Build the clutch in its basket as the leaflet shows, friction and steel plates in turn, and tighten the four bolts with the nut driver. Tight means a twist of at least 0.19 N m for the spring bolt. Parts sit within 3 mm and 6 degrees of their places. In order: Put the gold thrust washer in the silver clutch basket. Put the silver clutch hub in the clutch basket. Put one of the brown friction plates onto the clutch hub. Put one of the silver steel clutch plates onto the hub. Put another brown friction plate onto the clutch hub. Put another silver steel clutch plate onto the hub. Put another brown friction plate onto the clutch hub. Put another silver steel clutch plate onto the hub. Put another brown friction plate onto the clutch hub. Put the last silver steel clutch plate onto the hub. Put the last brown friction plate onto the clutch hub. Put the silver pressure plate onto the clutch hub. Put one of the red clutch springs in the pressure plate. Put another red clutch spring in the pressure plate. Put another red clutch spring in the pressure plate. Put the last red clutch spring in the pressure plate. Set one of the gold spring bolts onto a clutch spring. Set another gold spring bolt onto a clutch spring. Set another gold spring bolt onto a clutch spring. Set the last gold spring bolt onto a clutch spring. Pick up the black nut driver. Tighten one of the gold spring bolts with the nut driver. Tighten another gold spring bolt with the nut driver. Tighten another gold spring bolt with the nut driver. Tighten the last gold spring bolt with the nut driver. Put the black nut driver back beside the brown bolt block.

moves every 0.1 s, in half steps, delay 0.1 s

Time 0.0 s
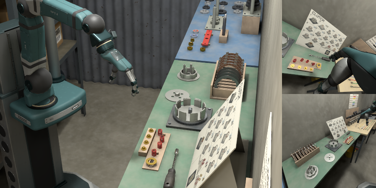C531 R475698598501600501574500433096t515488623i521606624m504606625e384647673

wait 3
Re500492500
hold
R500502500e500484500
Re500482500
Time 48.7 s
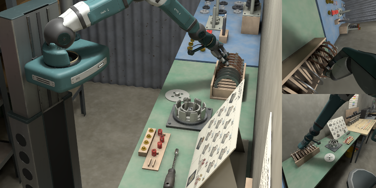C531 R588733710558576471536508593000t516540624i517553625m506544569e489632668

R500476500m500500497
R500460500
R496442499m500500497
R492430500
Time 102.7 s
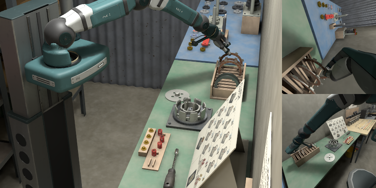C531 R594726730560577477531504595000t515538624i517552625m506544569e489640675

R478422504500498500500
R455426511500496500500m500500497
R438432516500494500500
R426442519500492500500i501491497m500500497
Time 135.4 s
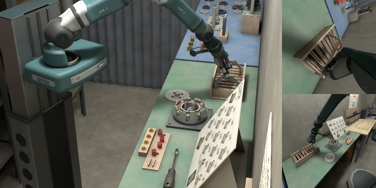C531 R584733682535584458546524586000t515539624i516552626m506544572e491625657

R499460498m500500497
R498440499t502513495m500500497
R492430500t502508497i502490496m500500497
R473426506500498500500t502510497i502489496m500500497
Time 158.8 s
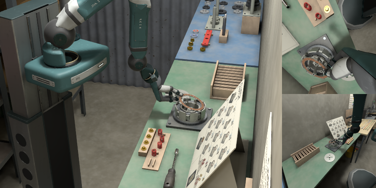C531 R530739648596527508473596508000t516540624i517553625m507545563e483608645

R497514497
R497508497
R499504498
hold
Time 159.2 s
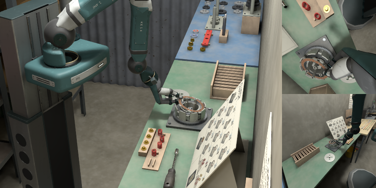C531 R529741648596527508473596508000t516540624i517553625m507545563e485611645

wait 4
R502500499
hold
hold
Rt502507498i501493498
Rt500502499i500498499
Rt500499500i500501500
Rt500497500i500503500
Rt500495500i500505500
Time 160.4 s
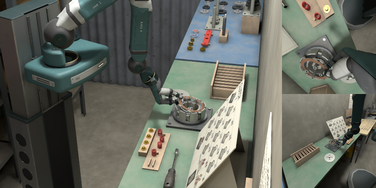C531 R529742648596527508473596508000t515539624i517555625m507545563e485611645

hold
hold
hold
Ri499502500
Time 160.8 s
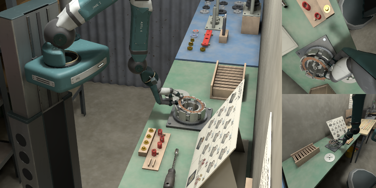C531 R529742648596527508473596508001t515535624i517558625m507545563e485611645

R493498504
R483496507500498500500
R479492512500496500500i499503501
R477488513500496500500
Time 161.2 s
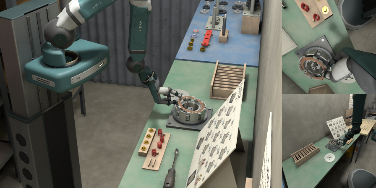C531 R527741648596527509473596507002t515535624i516559625m507545563e485611645

R479480512500496500500m500500501
R482476509500496500500t500499500m500500502
R489482505m500499507
Rm500499505
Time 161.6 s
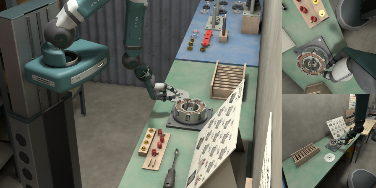C531 R523737651596527511472596507003t515534624i516561626m507545564e482607647

Rt500499501m500498505
Rm500498504
Rt500499500
Rm499500502
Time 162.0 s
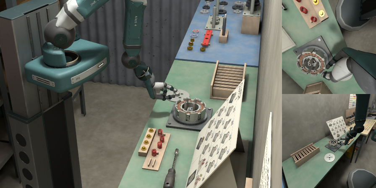C531 R523737651596527511472596507003t515533625i516561626m507542571e481606647

R499500502502502499500t500495500i500505500m499501502
R500502508509508502500t500490500i500510500
R502504514516516504500
R505506524527528507500m500501501
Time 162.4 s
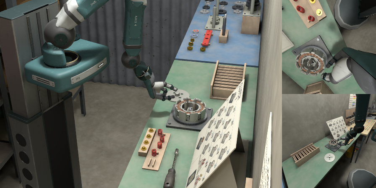C531 R523737652596527509472595512013t515527624i516567626m506543573e481606647

R507508531536538508500i499502500
R510510541545548512500
R509510547550554515500
R510510549552558516500
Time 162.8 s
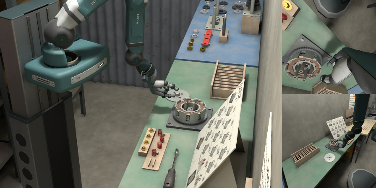C531 R524739658593535489473585545019t515523624i515571626m506543574e480607651

R510510549551560519500
R511510547551560519500
R513508546549562519500
R513508546549562519500
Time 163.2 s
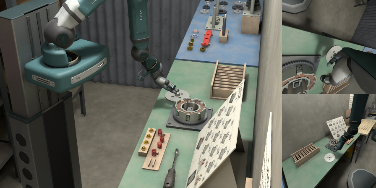C531 R527742667574558466495555583019t515523624i515571626m506543574e478607657

R513508544549562519500
R512510542547562520500
R512510540547562520500
R512510540547564520500
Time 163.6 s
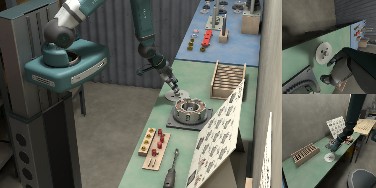C531 R528745675547580462530527592019t515523624i515571626m506543574e479608660

R513508538547564520500
R512510536547564520500
R512510534545564520500
R511510532543562519500
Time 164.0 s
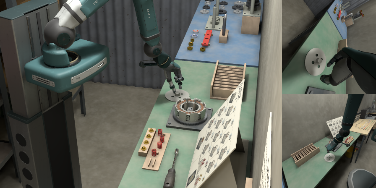C531 R530748682521594473563508577019t515523624i515571626m506543574e480610661

R511510530540556518500
R507510523533546513500
R505508517524534510500
R503514510514520506500
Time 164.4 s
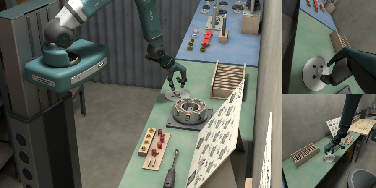C531 R531750688503600494587501550019t515523624i515571626m506543574e481613662

R502522506507510502500
R501516502
R500506500
R499500498500500500500
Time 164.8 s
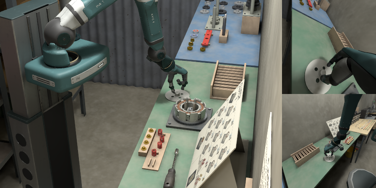C531 R531753690501600499590500544019t515523624i515571626m506543574e483616663

hold
hold
hold
R498516501
R498532499
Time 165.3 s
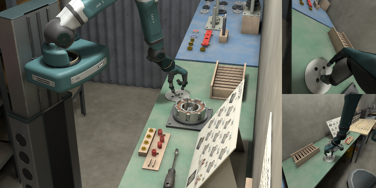C531 R531753690501600499590500544019t515523624i515571626m506543574e483616663

R499536498
R500528500
R498516501
Ri500501500
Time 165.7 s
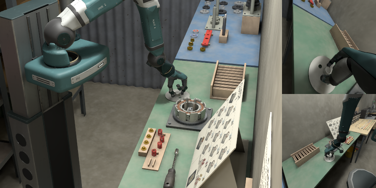C531 R531760690501600499590500544018t515523624i515570625m506543574e486622664

hold
hold
R498506501491486496500
R497506503483472490500
R495506504480466487500i501501500
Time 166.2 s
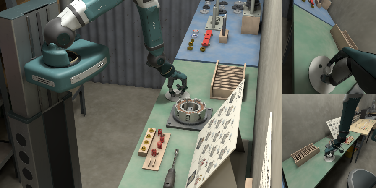C531 R531760689502600497588500547018t516524624i515570625m506543574e486622665

R495506504480464487500i501502500
R495506504479464485500t497498501
R495506504479464483500t496497501
R494508502480464481500t497498500
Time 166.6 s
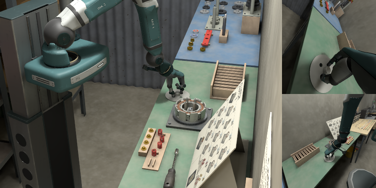C531 R531759690514598484574500567017t517525624i516571625m506543574e485622666

R494508502482468480500t499503500i500496500m500500499
R496506501490480486500t500505499i500495499m500500497
Rt500505499i501494499
R498506501t500506499i501494499m500500497
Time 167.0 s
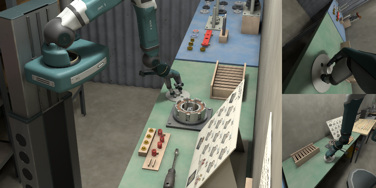C531 R531759690530593478559500581016t516526624i515570625m506544573e485623668

Rt500503500i501497500m500500497
Rt500501500i500499500m500500497
R498500501i499500500
R500494500t499500500
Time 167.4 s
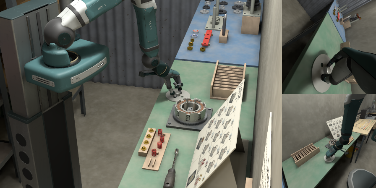C531 R531759690531593478559500581015t516526624i516569625m506544569e485623668

R500490500t499501500i500499500m500500501
R500488500501502502500t500499500i501500500m500500502
R500492500508512506500t500497500i500502500m500500505
R504494499520526511500m500500505
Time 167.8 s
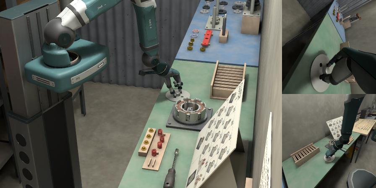C531 R531758690530593478559500581015t515526624i515569625m506543569e484622667

R505496495535548519500
R506498492545566527500
R505502490550574529500
R505504490548572528500
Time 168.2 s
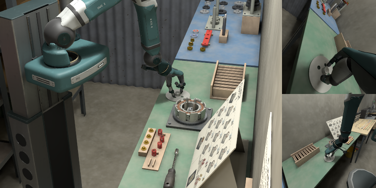C531 R531757690509600496586494551019t515523624i515571625m506543574e485621664

R504506493540560522500
R503506495527542515500
R501504496515522508500
hold
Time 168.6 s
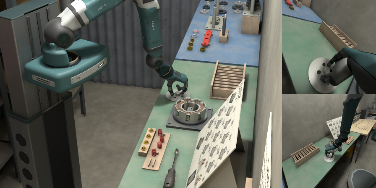C531 R531758689497598520599500515018t515523624i515571625m506543574e487622663

hold
R502502499498496499500t501503500i500496500
R504504499496494499500
R504504499
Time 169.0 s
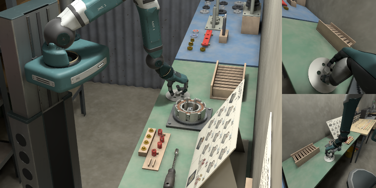C531 R531758689497598520599500514018t515524624i515569625m506543574e487622663

Rt500504500
Rt500508499i501494499m500500498
Rt500511498i501491498m500500497
R502504499499498498500t500512498i501491498m500500497
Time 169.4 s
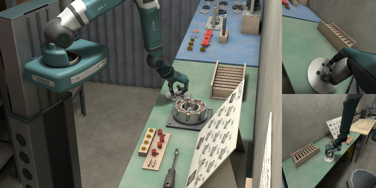C531 R531758689496598519599501515011t516528624i516565625m506543573e487622663

Rt500509498i501492498m500500497
Rt500510498i501491498m500500497
R502500499t500511497m500500497
R500496500i501491497m500500497
